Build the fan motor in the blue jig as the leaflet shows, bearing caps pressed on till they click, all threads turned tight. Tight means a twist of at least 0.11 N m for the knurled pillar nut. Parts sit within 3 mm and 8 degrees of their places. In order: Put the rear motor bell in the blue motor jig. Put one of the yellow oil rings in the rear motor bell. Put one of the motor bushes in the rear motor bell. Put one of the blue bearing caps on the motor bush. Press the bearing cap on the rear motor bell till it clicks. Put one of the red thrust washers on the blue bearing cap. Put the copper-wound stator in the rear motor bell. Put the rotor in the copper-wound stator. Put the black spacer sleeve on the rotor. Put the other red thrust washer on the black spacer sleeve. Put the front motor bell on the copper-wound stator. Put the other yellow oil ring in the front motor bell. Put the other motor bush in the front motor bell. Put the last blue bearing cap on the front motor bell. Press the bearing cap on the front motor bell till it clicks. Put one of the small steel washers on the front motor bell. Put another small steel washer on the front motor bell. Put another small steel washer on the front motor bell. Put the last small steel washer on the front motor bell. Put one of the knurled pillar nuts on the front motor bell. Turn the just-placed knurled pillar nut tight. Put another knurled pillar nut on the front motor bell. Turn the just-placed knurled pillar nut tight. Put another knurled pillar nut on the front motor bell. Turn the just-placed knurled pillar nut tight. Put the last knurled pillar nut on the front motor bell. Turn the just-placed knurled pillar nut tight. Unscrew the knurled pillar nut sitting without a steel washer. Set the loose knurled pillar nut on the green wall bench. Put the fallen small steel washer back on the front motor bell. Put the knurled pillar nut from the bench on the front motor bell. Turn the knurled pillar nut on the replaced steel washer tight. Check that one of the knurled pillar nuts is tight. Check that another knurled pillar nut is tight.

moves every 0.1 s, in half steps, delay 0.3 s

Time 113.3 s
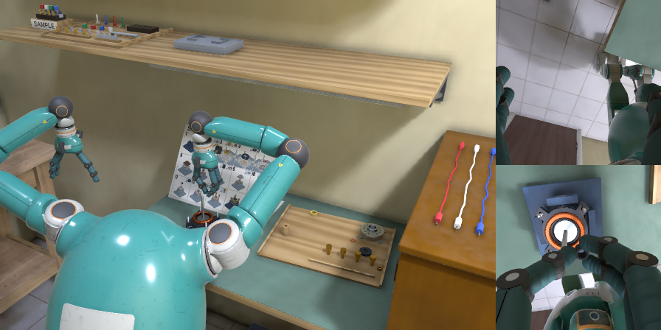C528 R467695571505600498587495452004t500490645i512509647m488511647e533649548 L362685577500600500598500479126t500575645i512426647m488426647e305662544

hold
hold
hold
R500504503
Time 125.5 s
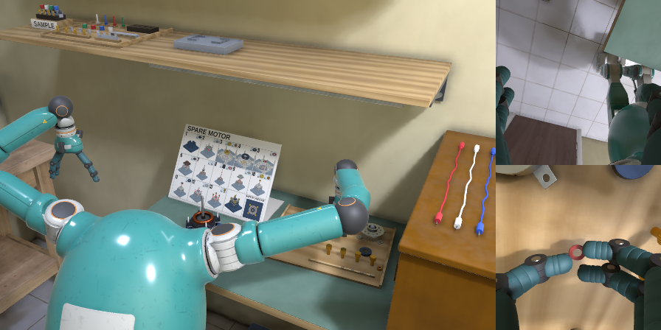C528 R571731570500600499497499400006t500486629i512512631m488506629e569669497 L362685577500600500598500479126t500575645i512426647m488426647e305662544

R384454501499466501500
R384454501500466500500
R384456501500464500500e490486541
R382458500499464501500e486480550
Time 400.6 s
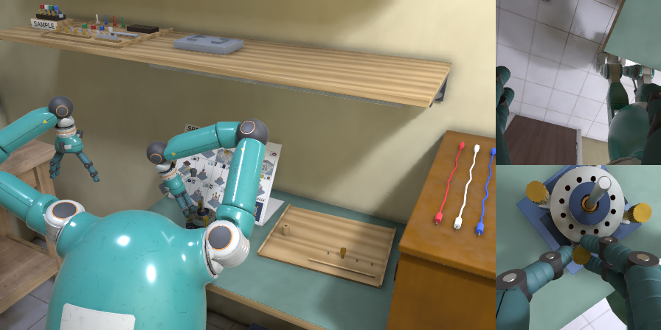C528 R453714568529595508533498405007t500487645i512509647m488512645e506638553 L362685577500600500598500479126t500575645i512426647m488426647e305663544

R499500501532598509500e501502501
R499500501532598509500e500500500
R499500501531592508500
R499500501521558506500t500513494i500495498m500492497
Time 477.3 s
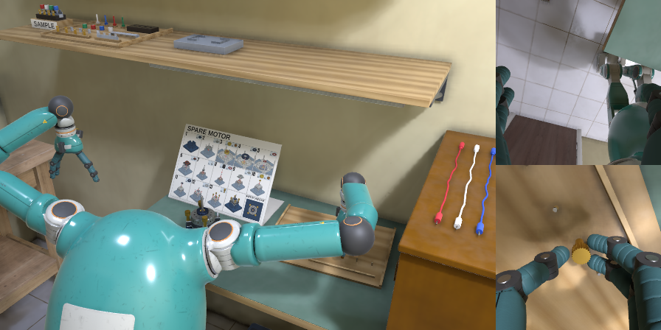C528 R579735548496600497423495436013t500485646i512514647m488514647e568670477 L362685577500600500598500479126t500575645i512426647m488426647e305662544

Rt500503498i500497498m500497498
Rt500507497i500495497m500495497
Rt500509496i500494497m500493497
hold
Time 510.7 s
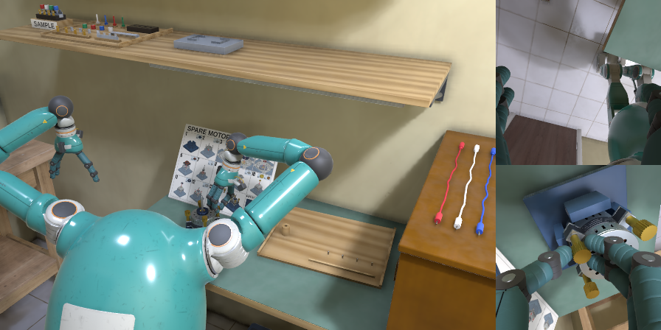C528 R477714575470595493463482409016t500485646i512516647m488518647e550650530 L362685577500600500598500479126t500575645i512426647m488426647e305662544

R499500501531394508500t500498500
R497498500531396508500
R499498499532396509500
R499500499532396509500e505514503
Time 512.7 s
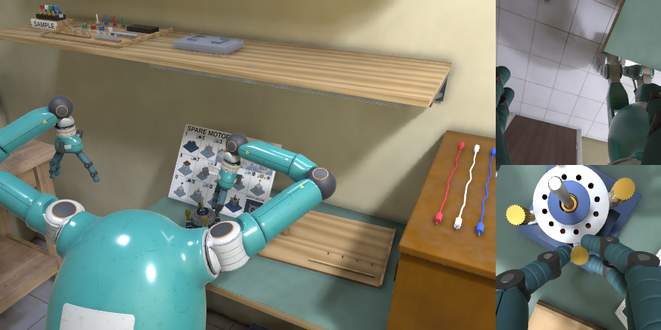C528 R477714574470595492495506600009t500486646i512510647m488513647e554668536 L362685577500600500598500479126t500575645i512426647m488426647e305662544

R497500500469604492500e496476493
R499500501469604492500
R499500501468606494500t500510496m500490497
R499500501468604494500t500509496i500498499m500491497
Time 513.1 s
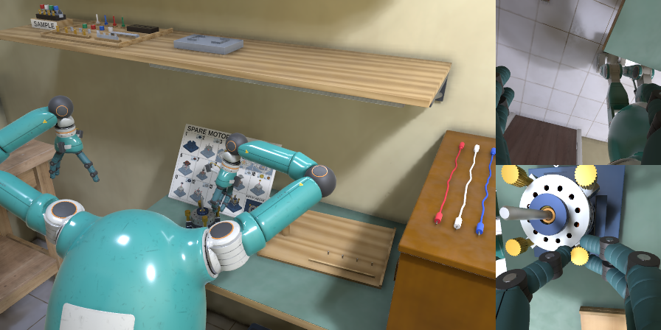C528 R476714574471595493555523580009t500486646i512510646m488513647e553664535 L362685578500600500598500479126t500575645i512426647m488426647e305662544

R499500501468604494500e495478494
R499500501469604492500
R500500500468604491500
R500500500466604492500
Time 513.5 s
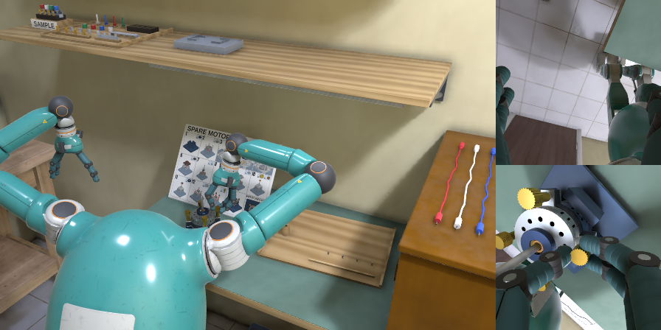C528 R476714574470595492595530511008t500486646i512509645m488513647e553661534 L362685578500600500598500479126t500575645i512426647m488426647e305662544

R500500500468604494500t500509496m500490496e495480494
R500500500469604492500t500510496i500497500
R500500500469604492500t500511495i500496499m500489495
R500500500469604492500
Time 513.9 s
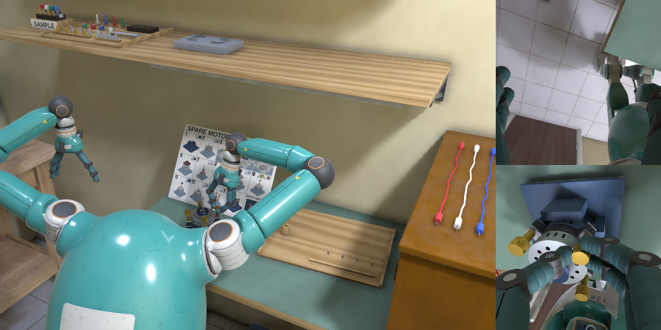C528 R477714575470595492574518435007t500487646i512509645m488513647e552657533 L362685578500600500598500479126t500575645i512426647m488426647e305662544

R499500499469604492500i500496499e493480493
R499500499468604494500m500488495
R499500499468606494500
R499500499468604494500e491476492
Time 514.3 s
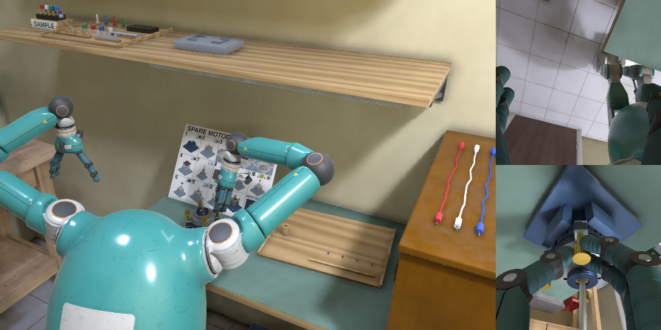C528 R477714575471595493497492400006t500488645i512510646m488513647e551653531 L362685578500600500598500479126t500575645i512426647m488426647e305662544

R499500499469604492500
R497500497468606491500
R497500497471596494500t500508497i500494497m500487494
R497500500482560497500
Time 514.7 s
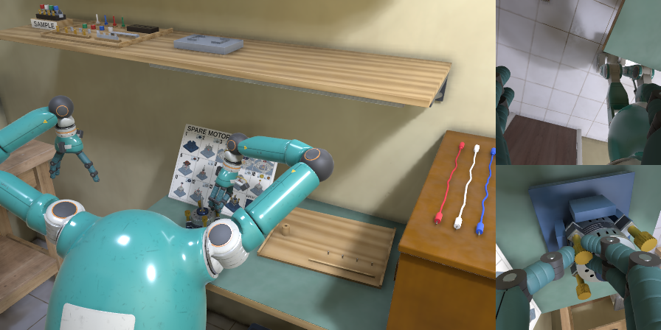C528 R477714575471595493428473436006t500489644i512511646m488513648e549648529 L362685577500600500598500479126t500575645i512426647m488426647e305662544

R496500501492524499500
hold
hold
R499500501500500500500
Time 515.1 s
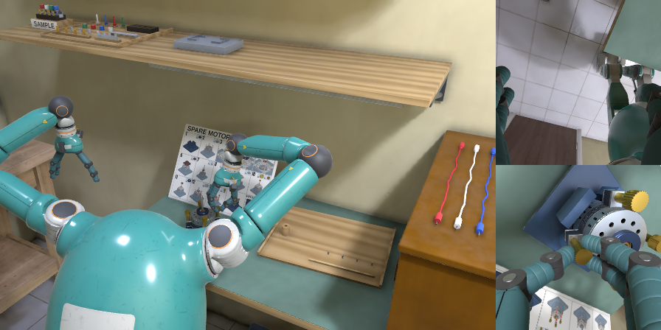C528 R477714574471595492409470471006t500489644i512511646m488513647e548646529 L362685577500600500598500479126t500575645i512426647m488426647e305662544

hold
hold
hold
R500500500500500500500
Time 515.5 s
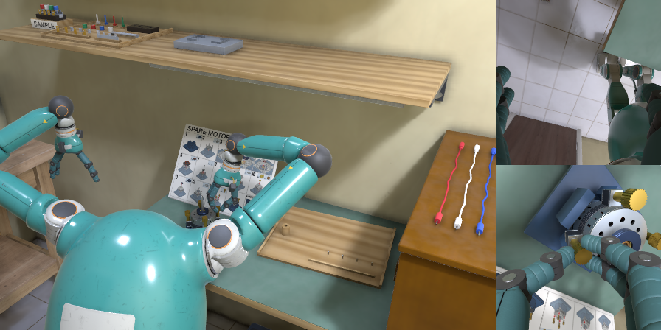C528 R478714574472596493409471471006t500489644i512511646m488513647e548646529 L362685577500600500598500479126t500575645i512426647m488426647e305662544

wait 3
Rt500507498i500494498m500488495
R499500501500498503500t500503499i500497499m500494498
R496498501503488503500t500500499i500501500m500501500
R496498501514452507500t500499500i500502500m500502500
R497500503525412507500t500498500i500503500m500503500
R497500503532394509500t500497500i500504500m500504500e507520507
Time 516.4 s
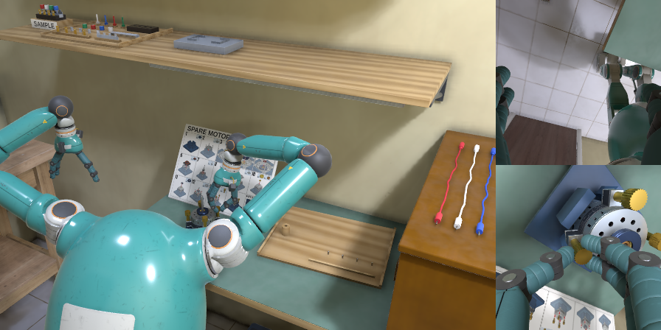C528 R477714574471595492410470468008t500487644i512511647m488513647e548647529 L362685577500600500598500479126t500575645i512426647m488426647e305662544

R497500503534390508500t500492500i500509500m500507500
R497500500534390508500t500491500m500506499
R497500500534390508500t500495501e505518509
R499500501532390509500i500502500
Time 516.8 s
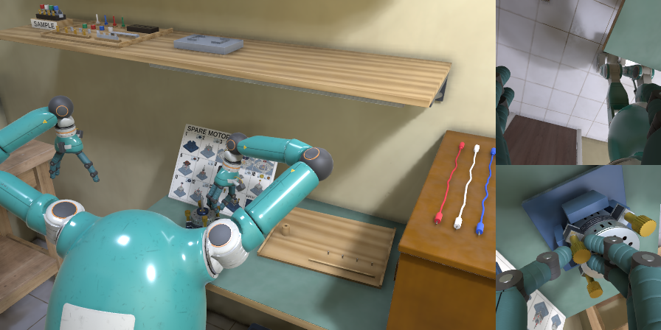C528 R477714575470595492448477418015t500484645i512515647m488517647e550651530 L362685577500600500598500479126t500575645i512426647m488426647e305663544

R499500499532390509500
R499502499534390508500e505518506
R499500499534390508500
R499498499534390508500
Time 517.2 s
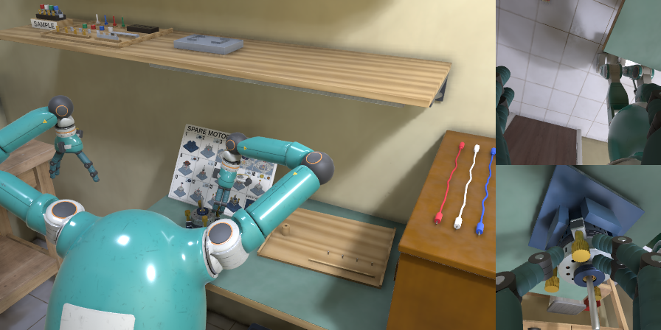C528 R476714575470595492537504407027t500477646i512521647m488522646e551655532 L362685577500600500598500479126t500575645i512426647m488426647e305662544

R499500499532392509500e504516504
R499500499534390508500m500499500
R499500499534390508500
R500500497532390509500
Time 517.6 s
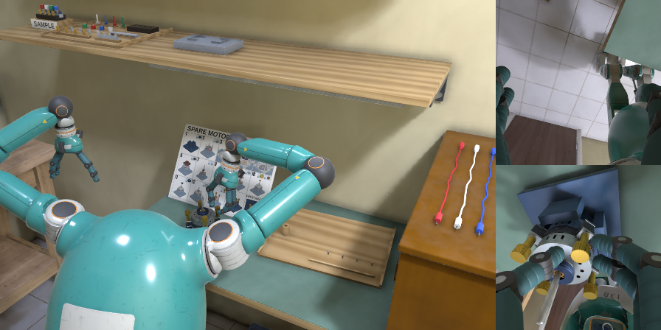C528 R476714574470595493587524456027t500478646i512521647m488522646e552659533 L362685577500600500598500479126t500575645i512426647m488426647e305662544

R501502499532390509500t500504500i500495500m500497500e504518504
R501500499534390508500t500505500m500496500
R501500499534392508500t500505500i500494500m500496500
R501500499534390508500t500505500i500494500m500496500e503514503
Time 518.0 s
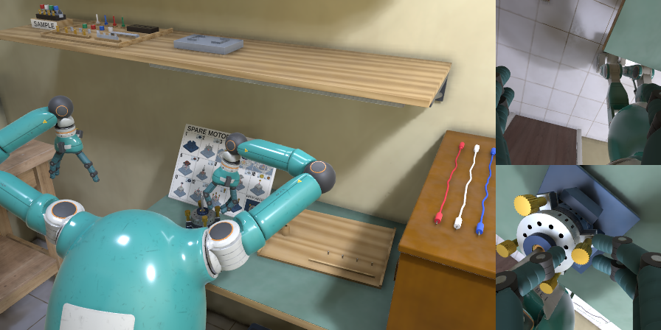C528 R476714574470595492587530539026t500478646i512521647m488521646e553664535 L362685577500600500598500479126t500575645i512426647m488426647e305662544

R501502499534390508500t500505500i500494500m500496500
R501500499534390508500t500505500i500494500m500496500
R503502500531398508500t500500499i500494500m500496500
R501500501518436505500t500502499i500498499m500499500e500506503
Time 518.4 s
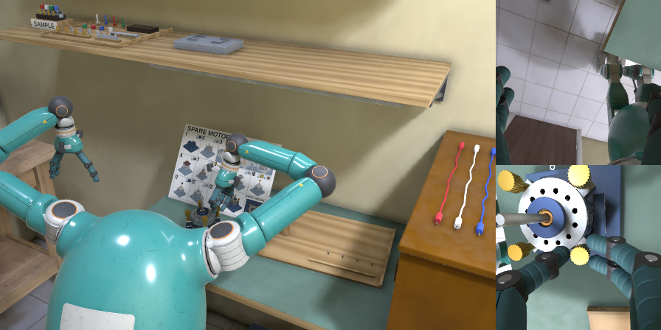C528 R477714574471595493527516595014t500484646i512514647m488517646e554667536 L362685577500600500598500479126t500575645i512426647m488426647e305663544

R500500500504486502500t500507498i500496498m500497499
R499500499486544496500t500510496i500495497m500497498
R499500501472590493500
R497500503466610492500t500508497i500494497m500495498
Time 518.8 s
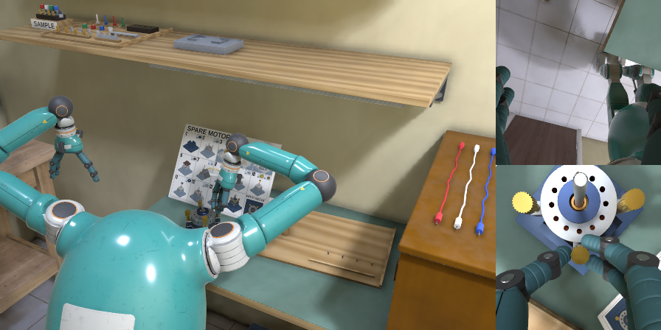C528 R477714574470595493470498595011t500485646i512511647m488514647e554669536 L362685577500600500598500479126t500575645i512426647m488426647e305662544

R499498501466612492500i500494498e496476493
R499498501466612492500
R499498501465614491500
R499498501465614491500e496480496
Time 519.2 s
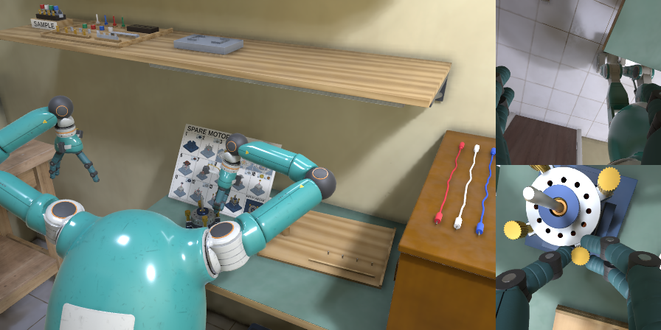C528 R476714574470595492533518593009t500487645i512510646m488514646e554666535 L362685577500600500598500479126t500575645i512426647m488426647e305663544

R500500500465614491500i500497499m500494498
R500500500466614492500e496478493
R500500500469604490500t500510496i500497499m500493498
R496500498486568478500t500511495i500496499m500492497
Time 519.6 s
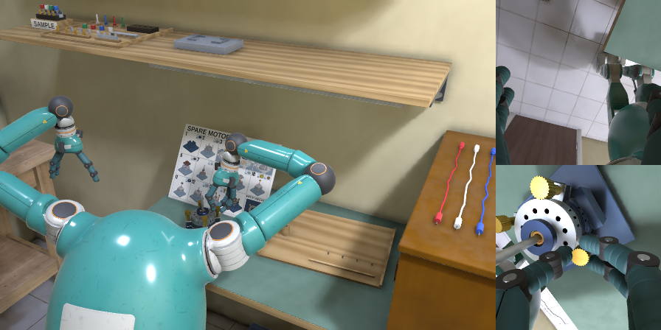C528 R476714574471595492591530530008t500487646i512509646m488515646e553662534 L362685578500600500598500479126t500575645i512426647m488426647e305663544

R493498498501524462500t500512495m500491497
R492498497507504454500t500511495i500495499
R490498495508500455500e438458539
R495498497505498472500t500509496
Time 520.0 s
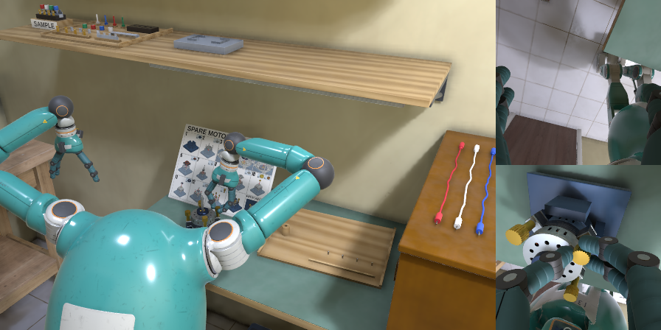C528 R476714575479598494593518468007t500488645i512509646m488514646e548656537 L362685577500600500598500479126t500575645i512426647m488426647e305662544

R497498497501498489500
Ri500493497m500490496
hold
R499500499500500500500t500511495i500490495m500487495
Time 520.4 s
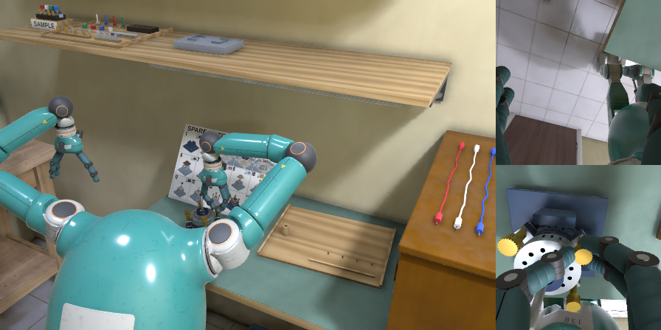C528 R475714575504600498595495468006t500489644i512510647m488515647e539650543 L362685578500600500598500479126t500575645i512426647m488426647e305662544

R500502500500504500500t500521489i500483491m500480491
R500504500500512500500t500528483i500476487m500473486
R499504501500540500500
R500502503500568500500
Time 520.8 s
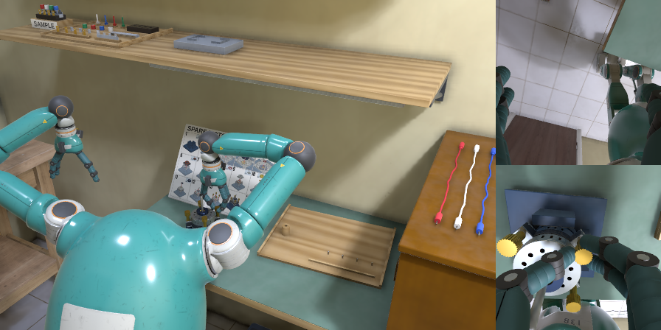C528 R475714575505600498594495466005t500490644i512509646m488514646e539651543 L362685577500600500598500479126t500575645i512426647m488426647e305662544

R501502501501580501500m500473486e496486493
R501502501501582501500
R500502500500584500500
R500502500500584500500
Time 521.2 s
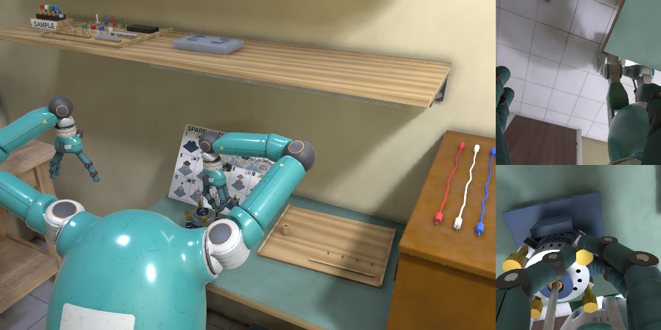C528 R476714575503600497567495426004t500491644i512508646m488514646e539649542 L362685577500600500598500479126t500575645i512426647m488426647e305662544

R500502500501584501500e501486489
R500502500501584501500
R499502499501584501500
R497502500501578501500i500481490m500472486
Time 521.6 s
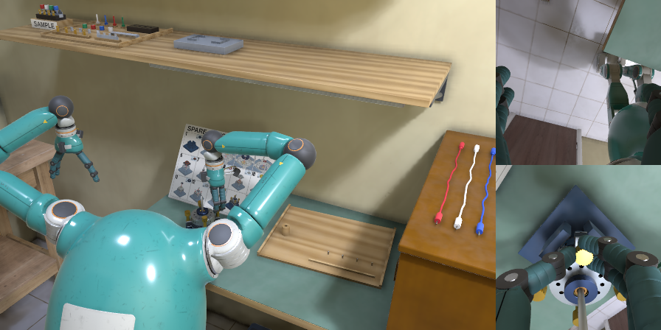C528 R477714575501600495510495401003t500491644i512507646m488515646e539647540 L362685577500600500598500479126t500575645i512426647m488426647e305662544

R497502500501550501500
hold
R496500501500504500500
Ri500484491m500471485
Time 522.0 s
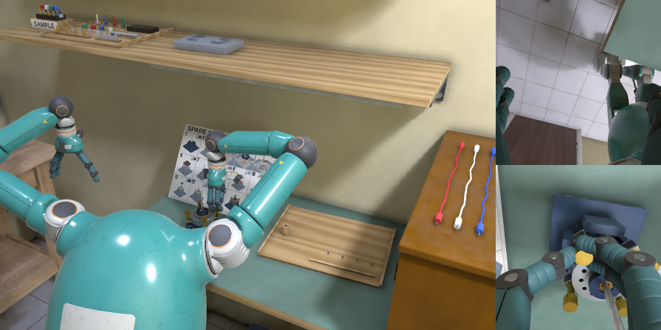C528 R477714575498600496466495406002t500491644i512505645m488514646e540645538 L362685577500600500598500479126t500575645i512426647m488426647e305662544

Rt500521489i500487494m500478490
R491500502t500507497i500496498m500492497
R489498502t500499500i500501500m500501500e490490501
Rt500498500i500502500m500502500e492490499
R490498501500496500500t500497500i500504500m500503500
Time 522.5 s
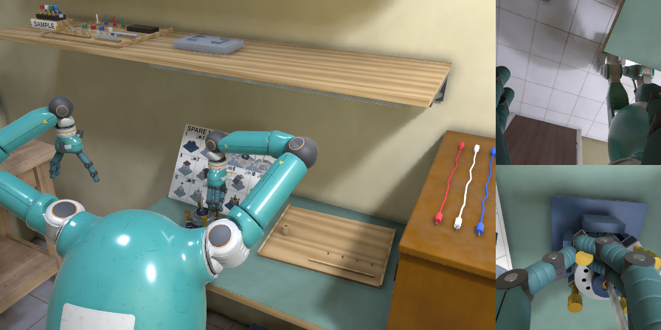C528 R477714575499600495466495406003t500490644i512505645m488515646e540645538 L362685577500600500598500479126t500575645i512426647m488426647e305662544

R489498502500470500500t500497500i500505501m500504500
R489500502501442501500t500491501i500517502m500508500
R489500502500428503500i500520502m500505500
R490500501499424501500i500521502m500501500
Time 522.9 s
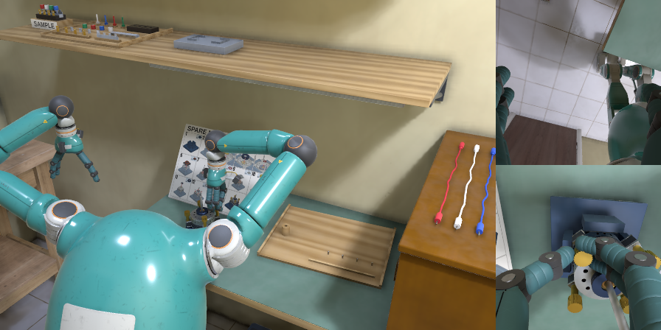C528 R477714575499600495469495405008t500487644i512506644m488518647e539644538 L362685577500600500598500479126t500575645i512426647m488426647e305662544

R494500500499424499500t500497500i500511500
R499500499499428499500i500500501e497506508
R499500499500428500500t500499500i500495500
R499500499500432500500t500504500i500497500m500496500
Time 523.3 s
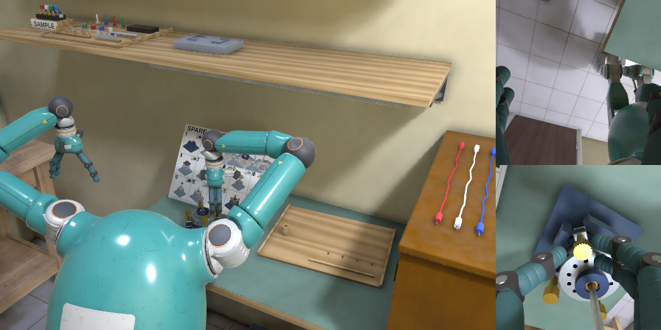C528 R475714575501600495528495404029t500478645i512527646m488522647e538647541 L362685577500600500598500479126t500575645i512426647m488426647e305662544

R499500499500456500500i500494500m500495500
Rt500504500i500495500m500495500
R501500501t500504500i500495500m500495500
Rt500504500i500495500m500495500
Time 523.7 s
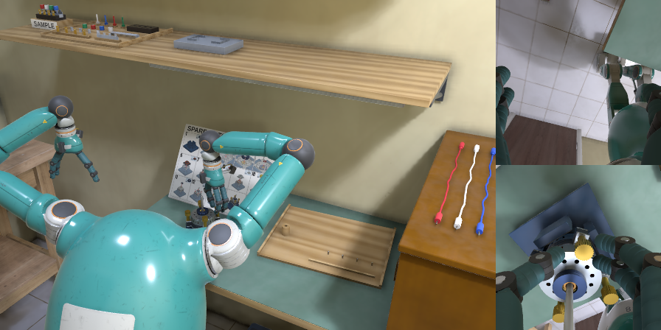C528 R475714575503600496567495426024t500481645i512523647m488519647e538649543 L362685577500600500598500479126t500575645i512426647m488426647e305662544

Rt500504500i500495500m500495500
R500500500500500500500t500504500i500499500m500495500
Rt500504500m500495500
R499500501t500504500m500494499
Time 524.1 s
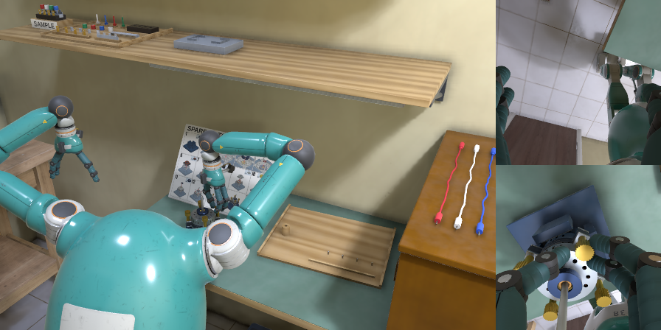C528 R475714575503600496568495426014t500485645i512518647m488514647e539649542 L362685577500600500598500479126t500575645i512426647m488426647e305662544

Rt500504500m500494499
Rt500499500m500493499
Rt500499500
Rt500506497i500494498m500494497
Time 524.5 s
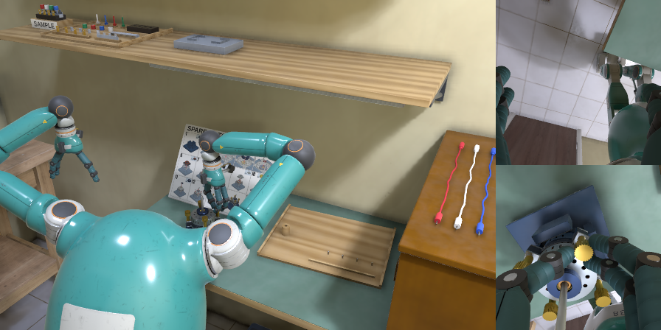C528 R475714575503600496568495427009t500489646i512519647m488511648e539649542 L362685577500600500598500479126t500575645i512426647m488426647e305662544

Rt500519491i500484494m500485492
Rt500529483i500476489m500478487
Rt500524487i500478491m500484492
Rt500521488i500477490m500495498
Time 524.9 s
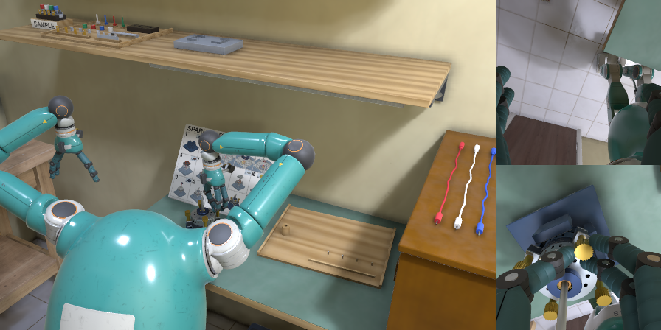C528 R475714575503600496568495427004t500491645i512518647m488506646e538649543 L362685577500600500598500479126t500575645i512426647m488426647e305662544

Rt500524485i500474488m500495498
Rt500527482i500471486m500493497
Rt500528481i500470485m500492496
hold
Rt500528481m500492497
R500502500500504500500
R500504500500512500500
R501504501500534500500
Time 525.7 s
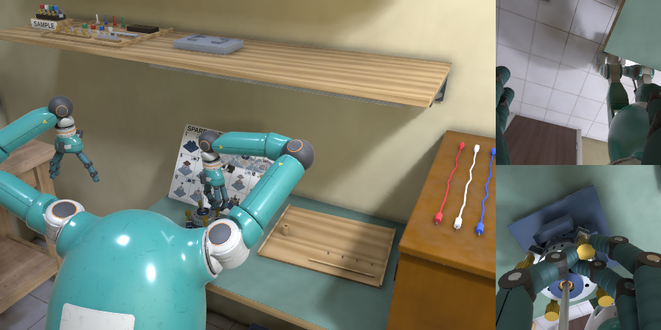C528 R475714575503600496567495426000t500493644i512518647m488498642e538649543 L362685577500600500598500479126t500575645i512426647m488426647e305662544

R503504500500558500500t500528481i500469484m500494497e499488493
R503504500501570501500t500527482i500470485m500486490
R501502499501572501500
R501502499501572501500
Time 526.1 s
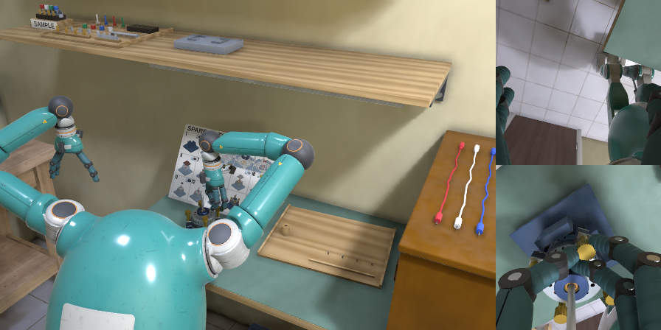C528 R475714575503600495547495412000t500494643i512518646m488499643e538648542 L362685577500600500598500479126t500575645i512426647m488426647e305662544

R500502497501568501500
R499500499500500500500i500472487m500488493
hold
Ri500471485
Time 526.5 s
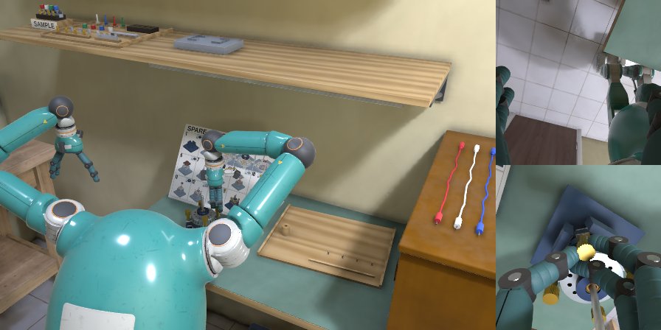C528 R476714576500600496497496400000t500493644i512517646m488497641e539646540 L362685578500600500598500479126t500575645i512426647m488426647e305662544

R499500499
hold
hold
R499500496501508501500
R502502493501518501500
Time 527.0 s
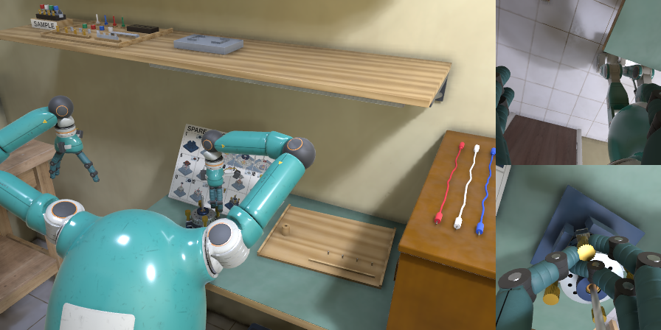C528 R476714576501600495510495401000t500494644i512518646m488496641e539647541 L362685577500600500598500479126t500575645i512426647m488426647e305662544

R502502493499524501500
R502502493499526501500
R502502493500520500500
hold
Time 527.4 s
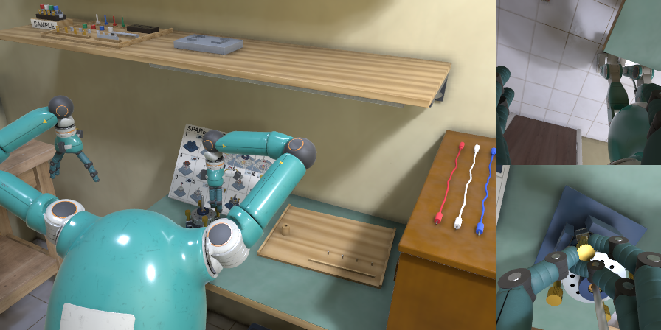C528 R476714576500600495496495400000t500493644i512517646m488496641e539647540 L362685578500600500598500479126t500575645i512426647m488426647e305662544

R499502493i500472487m500488493
hold
R501500499500500500500
hold
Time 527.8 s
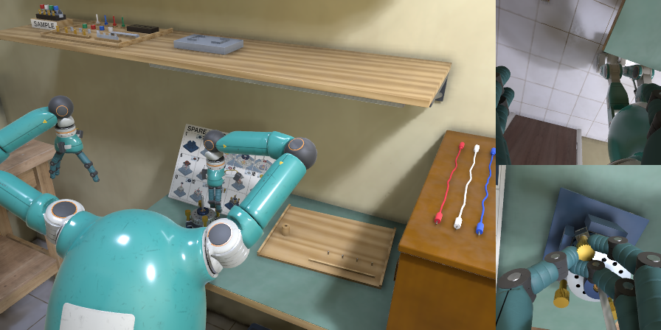C528 R476714576500600496491496401000t500493644i512517646m488496641e539647540 L362685578500600500598500479126t500575645i512426647m488426647e305662544

R500500497
Rt500527483i500471486m500487492
hold
R500500500
hold
Rt500526483m500488492
Rt500525483m500489492
Rt500517490i500480492m500493495
Rt500503498i500495499m500500499
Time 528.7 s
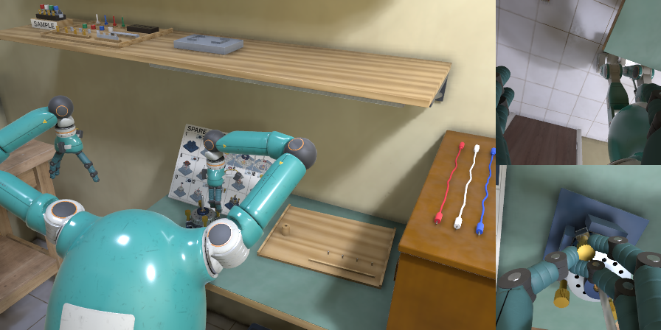C528 R476714576500600496491496401000t500493644i512517646m488496641e539647540 L362685577500600500598500479126t500575645i512426647m488426647e305662544

Rt500497500i500501500m500503501
Rt500496500i500502500m500505501
Rt500495500i500503500m500506501
Rt500492500i500504499m500511502
Rt500488501i500509499m500525505
Rt500490501m500530506
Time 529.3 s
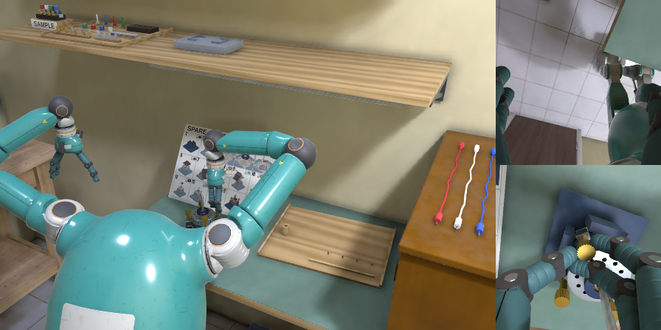C528 R476714576500600496491496401004t500489644i512521647m488498640e539647540 L362685577500600500598500479126t500575645i512426647m488426647e305662544

Ri500504500m500530506
Rt500497501i500498500m500515503
Ri500495501m500500501
Ri500494501m500493500
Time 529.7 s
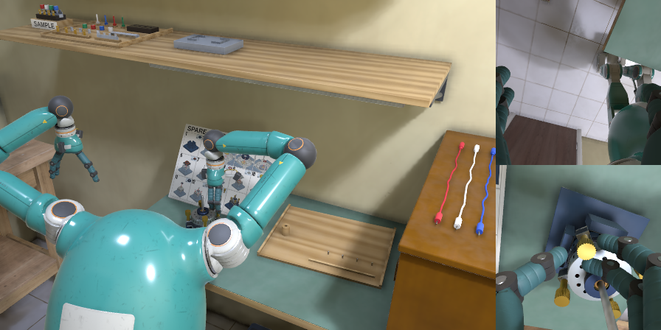C528 R476714576500600496490496401033t500477645i512529646m488525646e539647540 L362685577500600500598500479126t500575645i512426647m488426647e305662544

Ri500496500
Rt500501500m500495500
R500492497
R499470496499500501500
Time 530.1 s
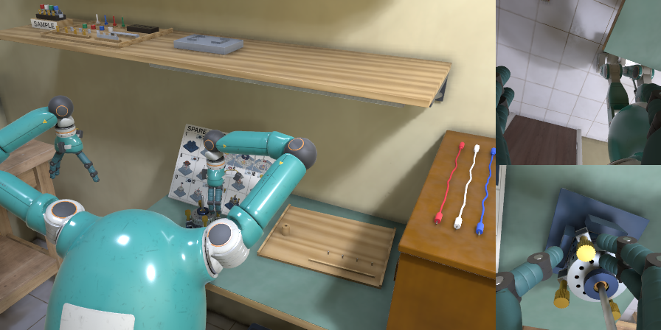C528 R476714576500600496491496401032t500476645i512524647m488526647e539647540 L362685577500600500598500479126t500575645i512426647m488426647e305662544

R493444493499498501500t500501500i500499500m500499500
R479420489500486500500
R457418485500468500500
R423448477500442500500e445472525
